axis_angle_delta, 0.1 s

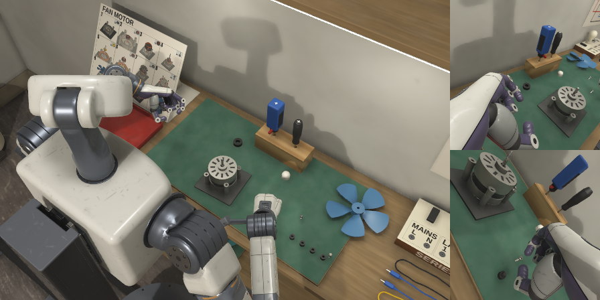R 388 -188 864, 17 -1 -99, 85 50 14, 7, tips 17 31 107, 18 63 108, 6 43 74, -10 40 66, -21 39 60. L 453 209 982, -24 -66 -71, -94 34 0, 22, tips 16 -21 106, 17 -72 108, 7 -43 74, -10 -40 66, -21 -39 60. Base. Camera -198 -523 2085, 47 38 -80, 60 -80 -2

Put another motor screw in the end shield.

right position: 0.6 0.0 0.0; rotation: -0.51 0.86 -0.05 0.1; gripper: 0.7; index: 0.0 0.0 0.0; middle: 0.0 0.0 0.0; ring: 0.0 0.0 0.0; little: 0.0 0.0 0.0
left position: 0.0 0.0 0.0; index: 0.0 -0.1 0.0; middle: 0.0 0.0 -0.1; ring: 0.0 0.0 0.0; little: 0.0 0.0 0.0
base: 0.0 0.0 0.0
